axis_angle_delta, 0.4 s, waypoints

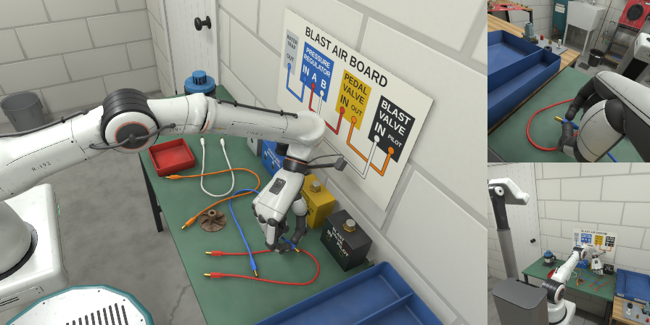R 688 -229 45, 8 -37 -92, -98 -20 0, 0, tips 24 50 155, 27 76 157, 10 63 91, -14 60 81, -31 58 74. Base. Camera 353 -635 796, 33 66 -67, 90 -44 1

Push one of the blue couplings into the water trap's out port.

position: -1.9 1.2 8.8; rotation: 0.91 0.10 -0.40 0.1; thumb: 0.1 0.7 -0.3; index: 0.1 -0.6 -0.4; middle: 0.0 0.1 -0.1; ring: -0.1 0.1 -0.2; little: 0.0 0.1 -0.1
base: 0.0 0.0 0.0
